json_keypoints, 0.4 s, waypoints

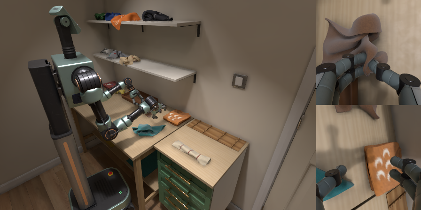R 557 -136 121, 56 40 -72, 79 0 61, 70, tips 0 -45 146, 12 43 147, -12 43 147. L 531 138 83, 29 -36 -89, -96 -11 -27, 1, tips 0 8 144, 12 -10 145, -12 -10 145. Base. Camera -82 -1095 816, 48 74 -48, 83 -55 -3
{"right": {"points": [489.6, -184.2, 207.5, 521.0, -135.7, 93.1, 592.4, -135.8, 148.1], "thumb": [0.0, -44.5, 145.7], "index": [11.5, 42.9, 146.6], "middle": [-11.5, 42.6, 146.6]}, "left": {"points": [496.3, 180.7, 189.5, 520.8, 136.5, 80.1, 541.2, 138.9, 85.8], "thumb": [0.0, 8.4, 143.5], "index": [11.5, -10.5, 144.8], "middle": [-11.5, -9.6, 145.2]}, "base": [0.0, 0.0, 0.000]}

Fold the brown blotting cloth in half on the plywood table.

{"right": {"points": [491.3, -184.7, 208.6, 521.4, -136.0, 93.9, 593.6, -136.4, 148.2], "thumb": [0.0, -43.9, 145.0], "index": [11.5, 43.0, 147.5], "middle": [-11.5, 41.9, 146.9]}, "left": {"points": [433.5, 192.7, 210.6, 460.5, 153.1, 100.2, 479.5, 155.5, 105.8], "thumb": [0.0, -12.0, 131.2], "index": [11.5, 4.9, 137.6], "middle": [-11.5, 7.6, 137.0]}, "base": [0.0, 0.0, -0.001]}
